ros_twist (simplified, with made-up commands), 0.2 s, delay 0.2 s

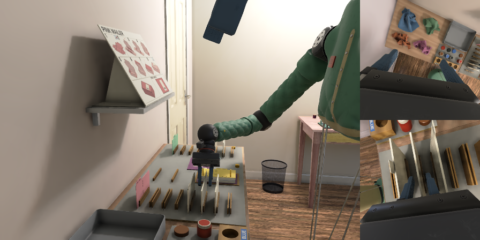R 602 -37 88, 5 57 -82, 100 -10 0, 31. L 587 762 604, 36 2 -93, 4 -100 0, 110. Base. Camera 599 1050 573, 9 -97 -21, -100 -9 -1

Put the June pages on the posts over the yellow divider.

right_twist: {linear: {x: 0.000, y: 0.000, z: 0.000}, angular: {x: -0.01, y: 0.01, z: 0.00}}
right_gripper: {position: 0.000}
left_twist: {linear: {x: 0.000, y: 0.000, z: 0.000}, angular: {x: 0.00, y: 0.00, z: 0.00}}
left_gripper: {position: 0.110}
cmd_vel: {linear: {x: 0.000, y: 0.000}, angular: {z: 0.00}}
